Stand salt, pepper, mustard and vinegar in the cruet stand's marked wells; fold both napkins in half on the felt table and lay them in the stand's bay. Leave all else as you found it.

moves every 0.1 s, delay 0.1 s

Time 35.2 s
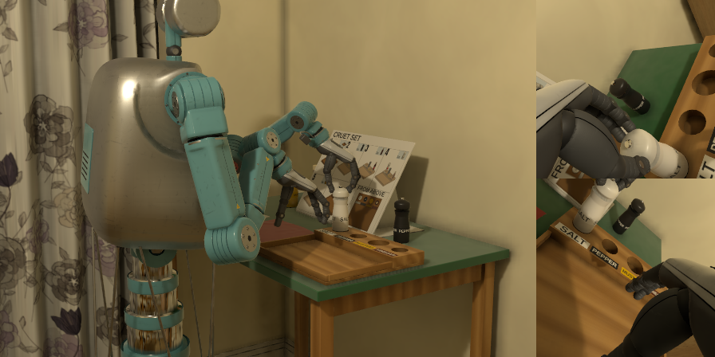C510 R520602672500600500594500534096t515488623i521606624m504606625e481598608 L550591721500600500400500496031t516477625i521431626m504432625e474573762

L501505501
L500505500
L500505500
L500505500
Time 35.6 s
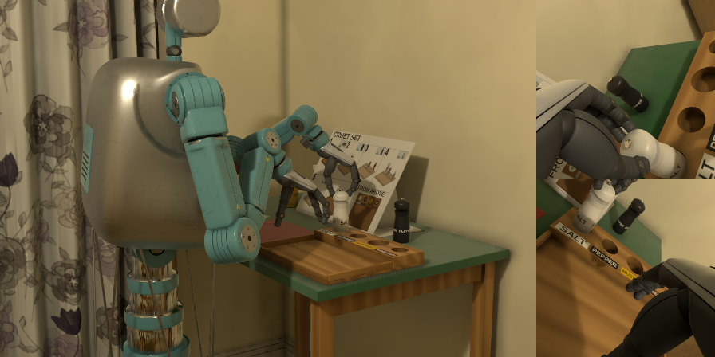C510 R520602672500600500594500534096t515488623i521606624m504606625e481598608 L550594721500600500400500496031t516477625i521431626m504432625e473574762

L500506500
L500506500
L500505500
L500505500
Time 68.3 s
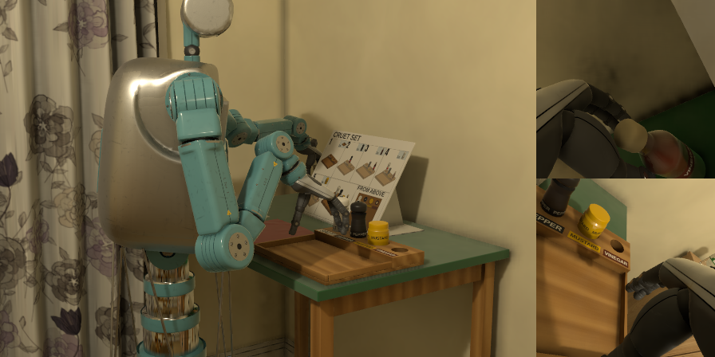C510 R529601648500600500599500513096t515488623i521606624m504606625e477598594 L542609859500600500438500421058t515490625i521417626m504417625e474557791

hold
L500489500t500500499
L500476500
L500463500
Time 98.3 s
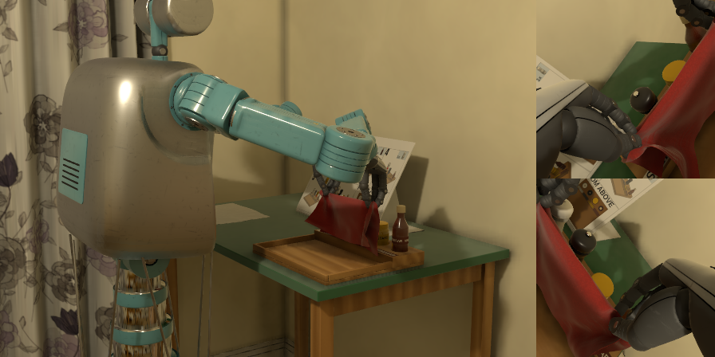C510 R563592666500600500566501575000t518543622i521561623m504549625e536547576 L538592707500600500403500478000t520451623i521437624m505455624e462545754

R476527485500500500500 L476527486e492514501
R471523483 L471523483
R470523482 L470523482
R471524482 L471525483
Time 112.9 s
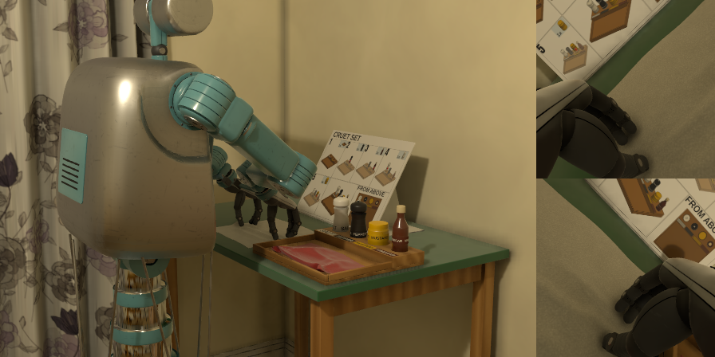C510 R510626731500600501586500551025t515526625i521568626m504564626e514569649 L485626772501600500414501449025t515474625i521432626m504436626e398550779

R499505499t500506500m500494500 Lm500506500
Rm500495500 Lt501494500m500505500
Rt500501500m500499500 Li500499501m500505500
Rt501508498i500495500m500497499 Lt501493500m500505500
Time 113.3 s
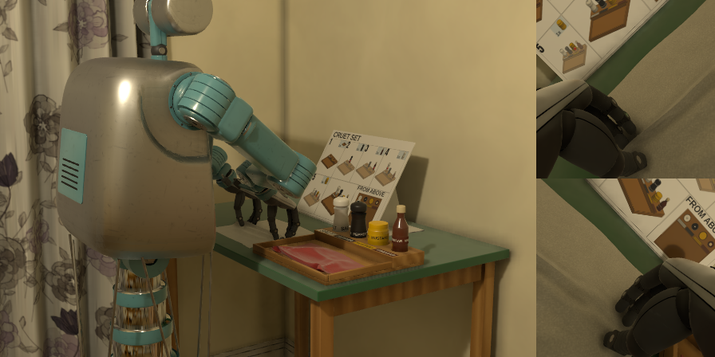C510 R510626731500600500586500551021t515528625i521568625m504559626e514569649 L485626772500600500414500449019t514471625i521432625m504443625e398550779

Rt501514496i500491499m500495498 Lt501492499i500499500m500505500
Rt502518495i499490498m500494498 Lt501491499m500506500
Rm500494498 Lt501491499m500506500
Ri500494498m500496499 Lt501491499m500505500
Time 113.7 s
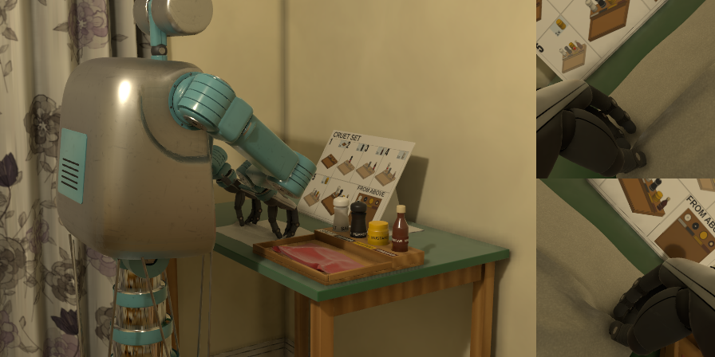C510 R510626731500600500586500551000t516542621i521560624m504555624e514569649 L485626772500600499414499449013t515469626i521431625m504449626e398550779

Rt500504499i500496499 Lt501491499
Rm500498499 Lt500491499
Ri500497500m500498500 Lt500490499
Rt500503499i500497499m500497500 Lt501491498i500502500m500503499
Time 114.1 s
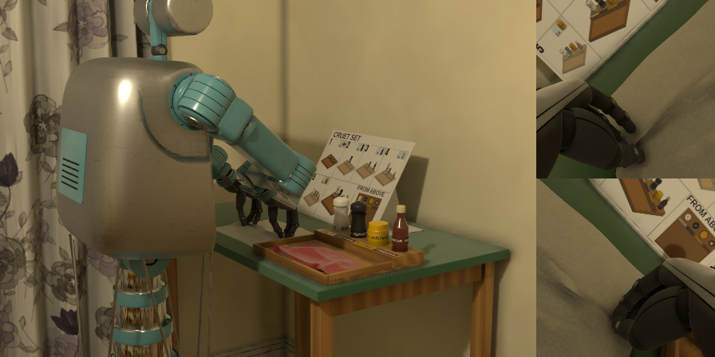C510 R510626731500600500586500551000t517546620i521557623m504552623e514569649 L485626772500600499414500449009t515465626i521431625m504452626e398550779

Ri500496499 Lt501485495i499506499m501505497
Rt500504499m500497499 Lt502479492i499510498m501507496
Lt502479492i499509498
Ri500496499
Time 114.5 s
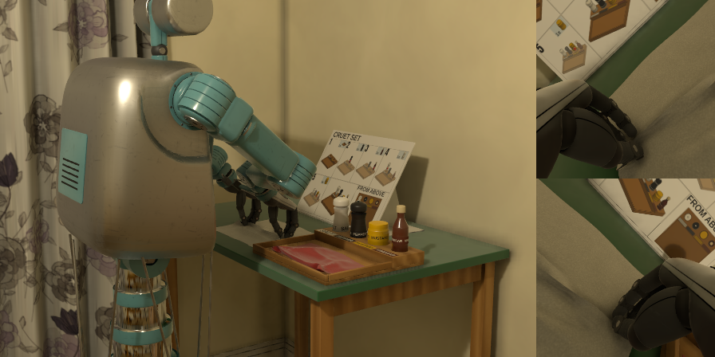C510 R510626731500600500586500551000t517546620i521556623m504550623e514569649 L485626772500600500414500449000t516460625i521439624m504452626e398550779

Li500502499
hold
R500502499m500498500 L499504500
R502492501499497500500t500505499 L501494501500502501500
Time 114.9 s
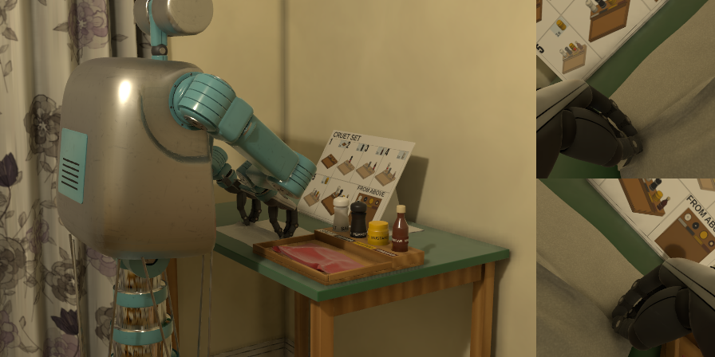C510 R510626731500600501586500551000t516546621i521556623m504549623e514569649 L485626772500600500414500449000t518456624i520440623m504453625e398550779

R504479502499494500500i499495499 L504480503500506501500
R509466506500492500500t501505498m500498499 L509466505500508500500
R512460508500492500500t501506498i499494498 L512460507500508500500
R515458509500492500500m500497499e517476502 L515458509500509500500
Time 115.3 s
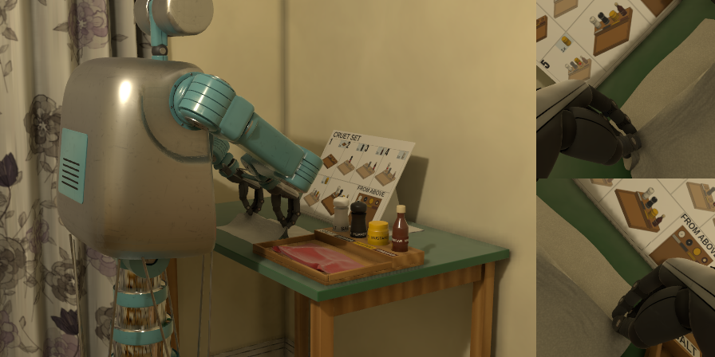C510 R513616733500600500581500559000t516547621i521556624m504548623e517566649 L487616773499600500410500457000t519452622i521438624m504454625e398547780

R516459510500491500500i500493498 L517458510500509500500t498491496
R516460511500491501500 L517460510500508500500
R514466509500493501500t499495503i500500501m500499502 L515466508499507500500e508485504
R508482505500496500500t499497503i500498501m500503502 L508482504
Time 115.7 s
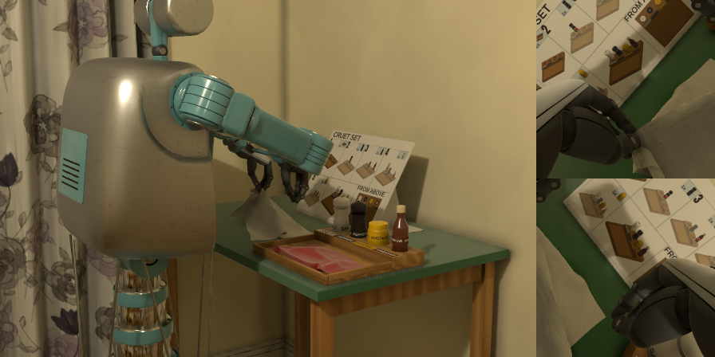C510 R519599737499600500573501568000t516546622i521556625m504547624e524556649 L494599777500600500405500468000t519452622i521438624m504455624e400540782

R503495501i500497501 L502495502500501500500
Ri500495500
Rt500502499i500497499m501500500
hold
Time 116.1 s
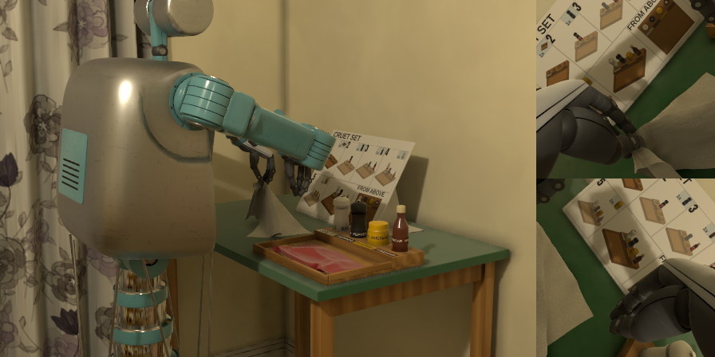C510 R521596737499600500571500570000t516543625i521554626m504550625e525553650 L496596778499600500404499471000t519452622i521438624m504455624e401537782

R500500500 L500500500
Rt500503499i499497499m500499499
hold
hold
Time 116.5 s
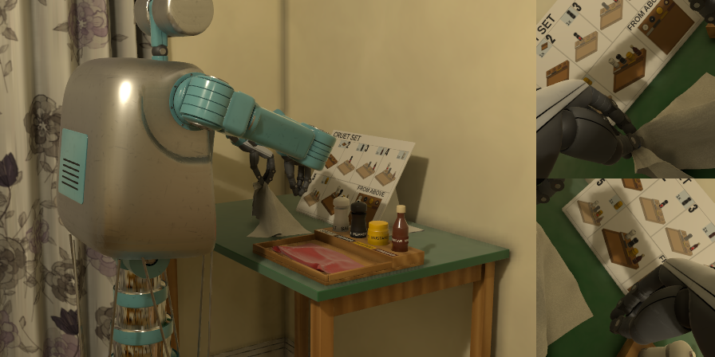C510 R521596737499600500572500570000t516544624i521554626m504550625e525553650 L496596778499600500404499470000t519452622i521438624m504455624e401537782

hold
hold
hold
hold
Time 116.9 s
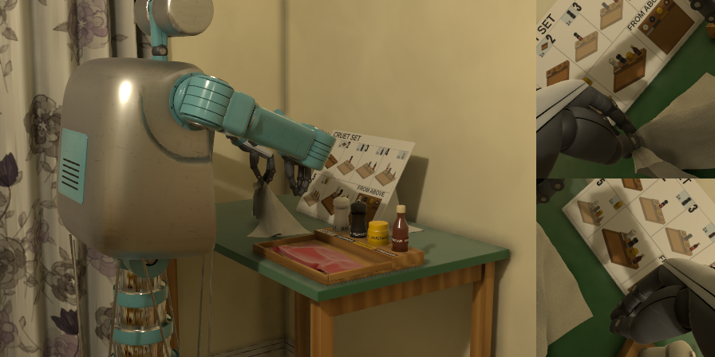C510 R521596737500600500572500570000t516544624i521554626m504550625e525553650 L496596778499600500404499470000t519452622i521438624m504455624e401537782

hold
hold
hold
hold
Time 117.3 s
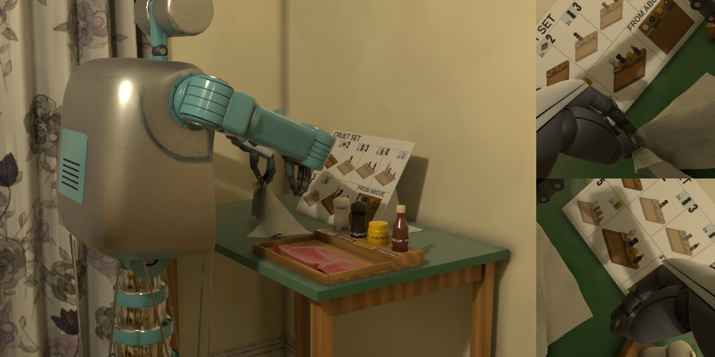C510 R521596737499600500572500570000t516544624i521554626m504550625e525553650 L496596778499600500404499470000t519452622i521438624m504455624e401537782

R489507501500502500500e496501504
R477514501500504500500t500499500i500500499m500503500e493498509
R467520502500505500500t500494500i500503499m500508500e488499514
R462523503500507500500t499490500i500506499m500510500e481506517
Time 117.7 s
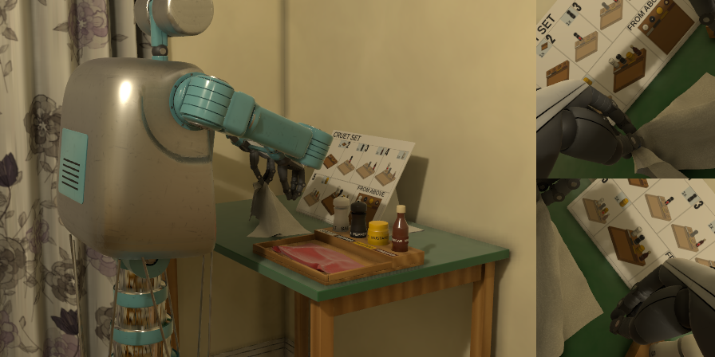C510 R515600738499600500574500567000t516543624i521555625m504551625e524553651 L496596778499600500404499470000t519452622i521438624m504455624e401537782

R459525502500508500500i500505500
R459525502500507500500
R467524503500505500500t500498500
R477523504500504500500
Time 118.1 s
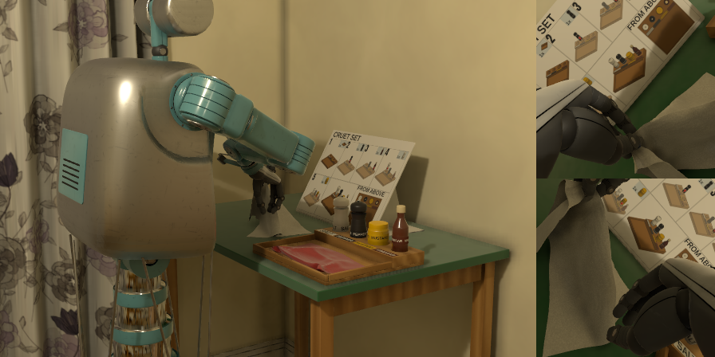C510 R498610739499600500581500559011t515534624i521560625m504560625e514558658 L496596778499600500404499470000t519452622i521438624m504455624e401537782

R487524505
R493525506
R496524505e484514501
R498521504e486512501
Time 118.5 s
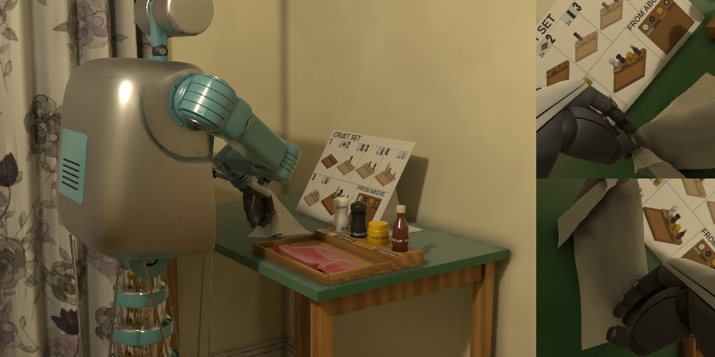C510 R492621741500600500582500557011t515534624i521560625m504560625e506562661 L496596778499600500404499470000t519452622i521438624m504455624e401537782

R499516503500500500500e490508500
R500510501
R500505500
hold
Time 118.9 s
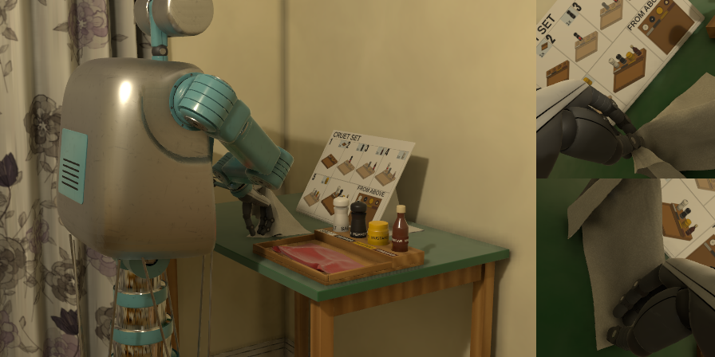C510 R492626742500600500582500557011t514534624i521560625m504560625e501566661 L495596778499600500404499470000t519452622i521438624m504455624e401537782

hold
hold
Rt501499501
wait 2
R497504496500497500500t502499500 L497501498
R493503492500493500500e505508491 L494503496
R490503490499491500500e504512488 L492504495
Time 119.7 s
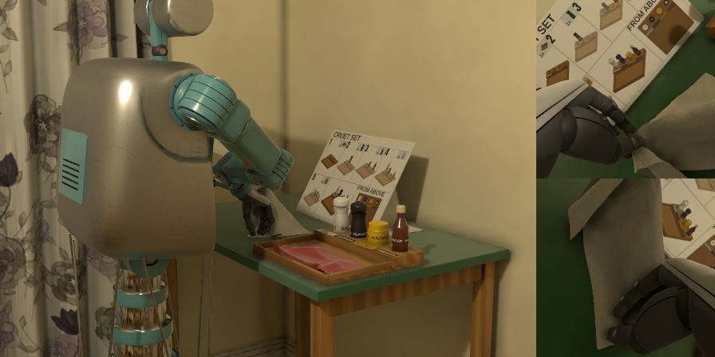C510 R492626742500600500581500558010t515535624i521560625m504560625e502566661 L495596778500600500404499470000t519452622i521438624m504455624e400537782

R489503490499491500500t501496501 L492503493
R489503490500490500500t500497501 L491503493
R490503489500490500500t500497501 L491504494
R490503489499490500500t499496501e505507489 L491504494
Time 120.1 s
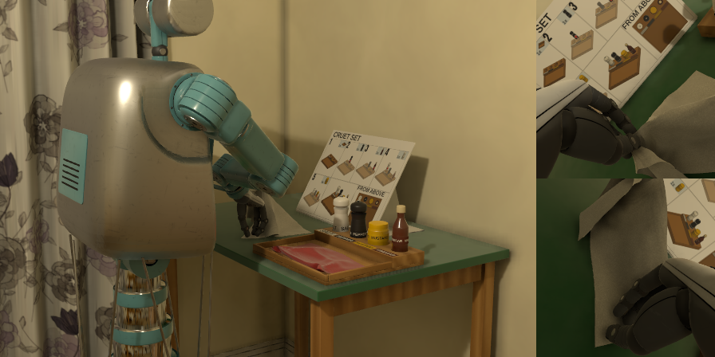C510 R487626739500600500573500569011t516535624i521561625m504560625e504570656 L491598775500600500404500470000t519452622i521438624m504455624e397537782

R490503490499490500500i500498500e502511488 L491504493
R490503490499490501500t499495501 L491504493
R489503490499490501500t499495501 L491504493
R490503489499490500500t499495501 L492503494
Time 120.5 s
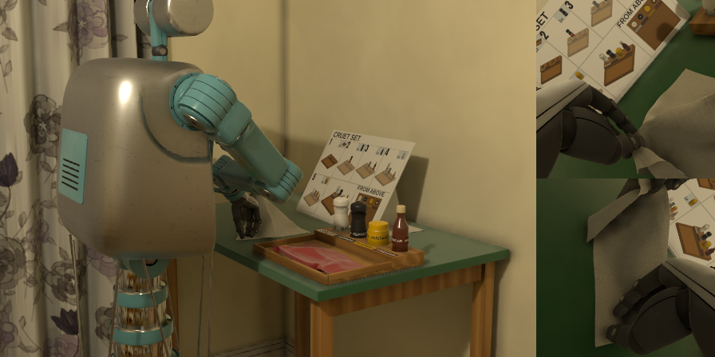C510 R483626735500600500562500578011t516534624i521561626m504560625e506573652 L488599772500600500404500470000t519452622i521438624m504455624e394537782

R490503489499491500500e503506490 L493503495
R492503491499492500500e500509490 L494503496
R493503494499494500500t499495501e498508492 L496502497
R496503496i501499500 L498501498
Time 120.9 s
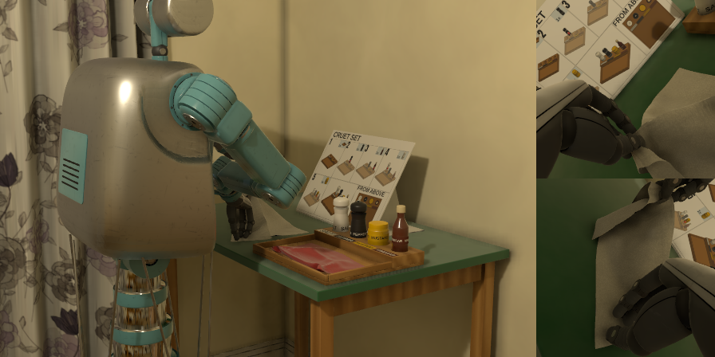C510 R480626732500600500552500586011t515534624i521560625m504560625e507575649 L484601770500600500404500470000t519452622i521438624m504455624e392537781

hold
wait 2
Ri500501500
R501497499t500490501i500507500m500506500
R503485500500499501500t500482501i499515500m500511501
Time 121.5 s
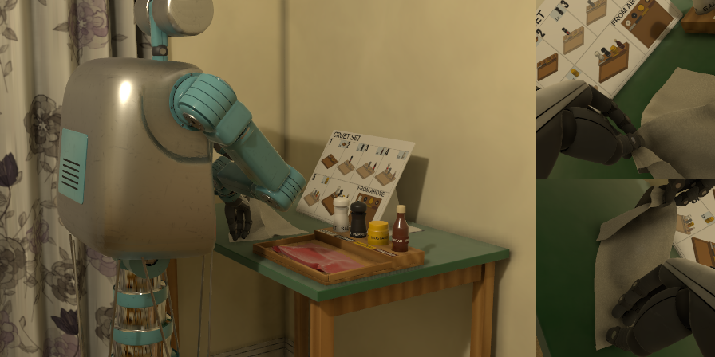C510 R479626731500600500549500587011t515533624i522559625m504560625e507576648 L484601769499600500404499470000t519452622i521438624m504455624e391537781

R506480502500502501500t500484500i499515500m500513501
R509485504500507500500t500494499i500509500m500509500
R511493506500512500500t501501499
R514498508500514500500
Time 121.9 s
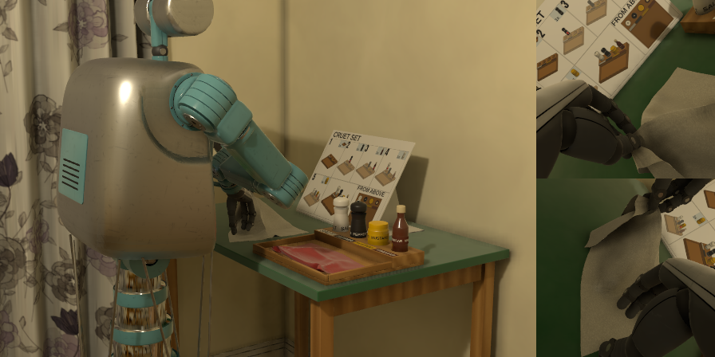C510 R481620732499600500553501585042t514516625i521574625m504573626e508574649 L484601769499600500404499470000t519452622i521438624m504455624e391537781

R515500508500514500500
R516500508500514500500e496494510
R516500509500514500500e499488513
R517500509500514499500e498488513
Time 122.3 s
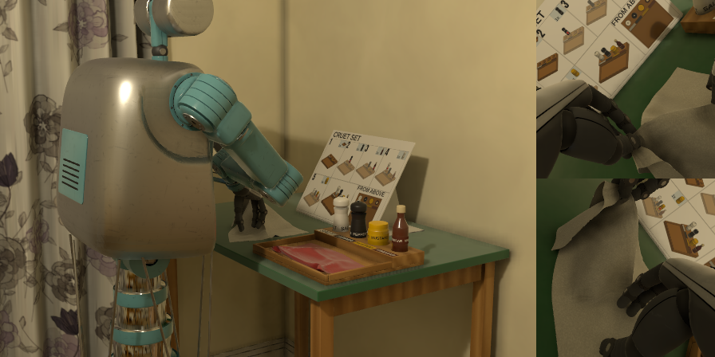C510 R487619735499600500569501572040t515519624i522575625m504575625e506573652 L484601769499600500404499470000t519452622i521438624m504455624e391537781

R517501509500514499500e494492511
R516501508500514500500e493493511
R514502508500513500500e494491511
R512504506500511500500e495492510
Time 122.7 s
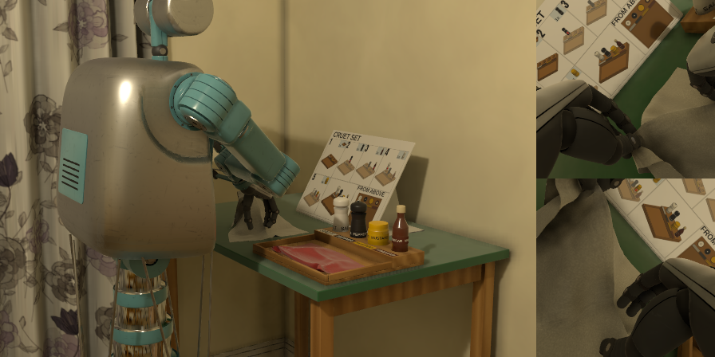C510 R494620739499600499583501556040t515519624i522575625m504575625e504569657 L484601769499600500404499470000t519452622i521438624m504455624e391537781

R508509504500507500500e495496506
R504516502e494502502
R501518501e494504500
R500514500
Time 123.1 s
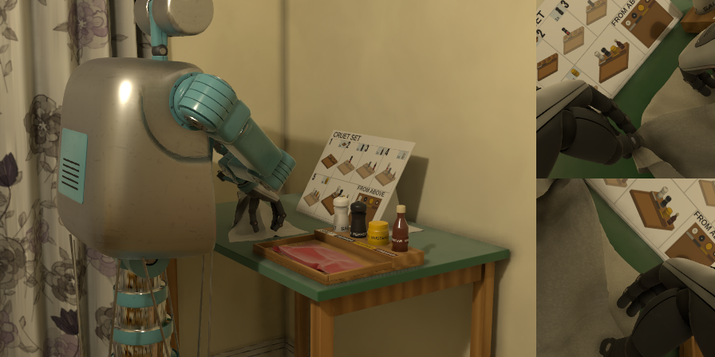C510 R498624740499600499589501547040t515519624i522575625m504575625e502567660 L484601769499600500404499470000t519452622i521438624m504455624e392537781

R500508500
hold
hold
Rm500501501
hold
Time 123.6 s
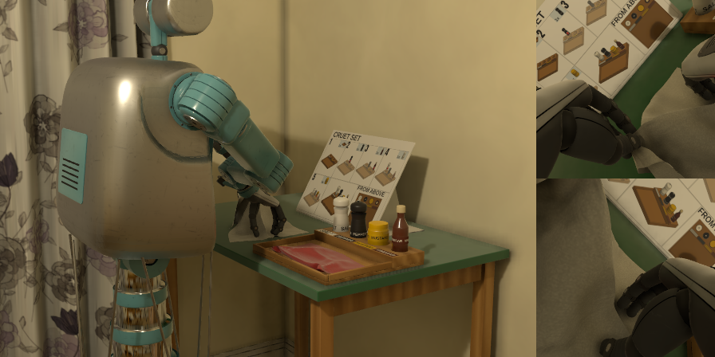C510 R498626741500600500589500547040t515519624i521574625m504574625e501568660 L484601769499600500404499470000t519452622i521438624m504455624e392537781

hold
Rt500505500i500496500m500496500
R500505499
Ri500496500m500496500
Rt500505500i500495500m500496500
R499505499t500505500m500496500
Rt500505500i500495500m500496500
